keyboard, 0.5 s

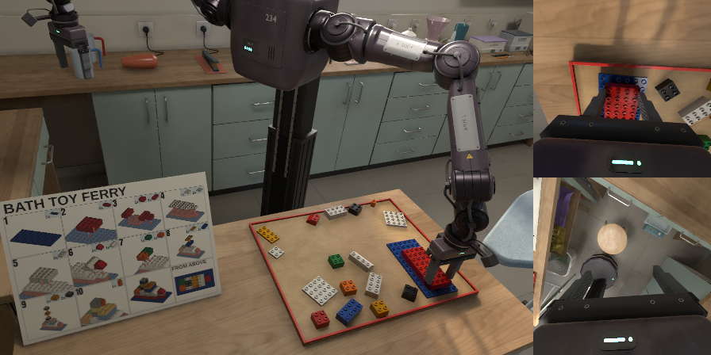R -514 419 1072, 0 100 0, -80 1 61, 110. L 504 732 656, 0 100 -1, -95 0 -30, 57. Base. Camera 779, 5 57 82, 100 -8 0

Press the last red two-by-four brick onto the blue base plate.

R> d2 r1 s2 L> d2 r13 s2 z15
